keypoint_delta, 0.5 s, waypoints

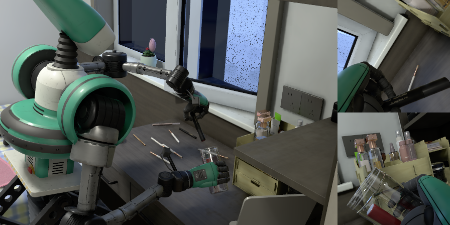R 192 686 1228, 52 38 76, 81 -50 -30, 28, tips 16 20 123, 21 67 124, 5 59 124, -12 64 121, -27 78 109. L 111 560 1361, -14 94 30, -87 2 -49, 5, tips 17 -30 107, 18 -56 109, 7 -45 63, -10 -43 56, -22 -42 51. Base. Camera 781, 1 37 93, 100 -3 0

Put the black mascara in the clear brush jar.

R500499500513494494489509503t500529494i499483496m500490496r500493498l500498500 L526484433487483535479484528t500500499i501506497m500500501r500500501l501501501 B500500500
